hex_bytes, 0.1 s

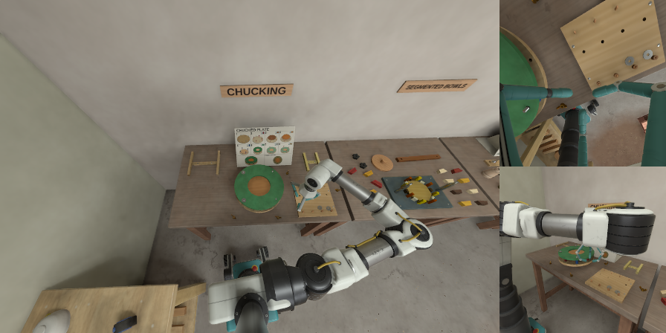R 277 908 329, -1 100 0, 58 0 -82, 40, tips 0 -27 168, 22 13 167, -23 13 168. Base. Head -10 58. Camera 1008, 0 85 53, 100 1 0

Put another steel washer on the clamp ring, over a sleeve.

9048C581A800800800C5C800800800800800800800800800800800800800800
